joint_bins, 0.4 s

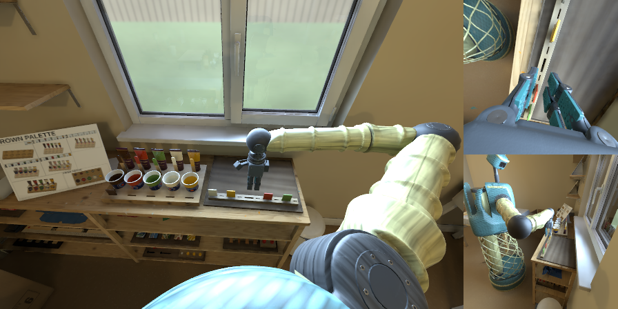R joints 108 91 64 139 83 84 0, 447 -411 142, 1 0 -100, 74 -67 1, 22. Torso joints 665. Base. Head -37 42. Camera 117 -51 740, 60 -44 -67, -60 -80 0

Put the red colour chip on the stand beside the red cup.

114 160 133 129 115 127 100 50 128 128 128 128 128 128
